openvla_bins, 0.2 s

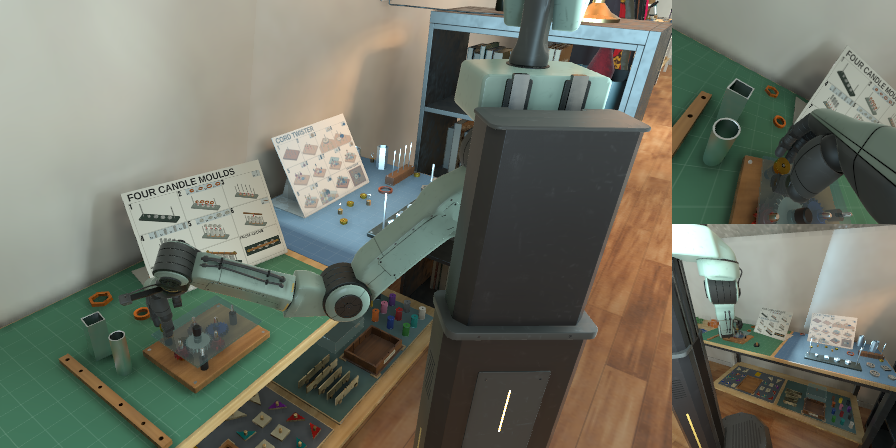R -389 228 1120, -3 88 48, -51 -42 75, 27, tips 19 33 148, 31 79 150, 8 79 149, -13 51 68. Base. Camera 821, 3 -88 -47

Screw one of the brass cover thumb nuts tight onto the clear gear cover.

128 128 128 130 75 99 59 128 128 128 128 128 128 128 127 128 128 126 133 128 128 128
